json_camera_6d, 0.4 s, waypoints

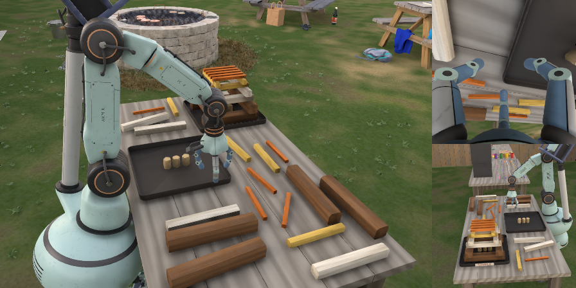R -5 86 1164, 0 82 57, -8 -57 82, 79, tips 0 -47 147, 41 24 146, -41 23 146. Base. Camera 763, 2 -86 -52
{"arm": {"position": [-0.005, 0.086, 1.164], "rotation": [-0.996, 0.051, -0.066, -0.084, -0.570, 0.817], "gripper": 0.079, "thumb": [0.000, -0.047, 0.147], "index": [0.041, 0.024, 0.146], "middle": [-0.041, 0.023, 0.146]}, "base": [0.000, 0.000, 0.000]}

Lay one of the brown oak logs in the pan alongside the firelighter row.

{"arm": {"position": [0.001, 0.162, 1.018], "rotation": [-0.949, 0.149, -0.276, -0.313, -0.501, 0.807], "gripper": 0.079, "thumb": [0.000, -0.047, 0.147], "index": [0.041, 0.024, 0.146], "middle": [-0.042, 0.023, 0.146]}, "base": [0.000, 0.000, 0.000]}
